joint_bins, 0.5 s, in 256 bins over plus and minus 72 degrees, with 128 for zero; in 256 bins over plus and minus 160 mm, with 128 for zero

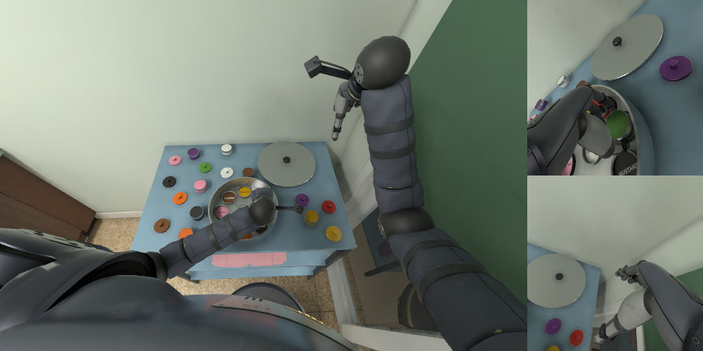R joints 52 1 -29 103 8 -115 32, 574 -54 372, 0 0 -100, 100 0 0, 96, tips 15 -12 123, 21 106 124, 4 106 125, -13 107 122, -28 104 102. L joints 6 16 -44 106 -16 -81 62, 439 96 36, 0 0 -100, -96 -26 0, 32, tips 15 -14 125, 15 -78 126, 6 -44 63, -10 -42 56, -22 -42 51. Torso joints 838. Base. Camera 119 20 719, 55 15 -82, 27 -96 0

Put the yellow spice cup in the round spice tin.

128 128 128 128 128 128 128 255 128 128 128 128 128 128 128 128 128 128 128 128 128 128 128 132 125 127 137 131 117 120 87 128 127 128 128 128 128 128 128 136 128 130 134 128 130 132 128 128 128 128
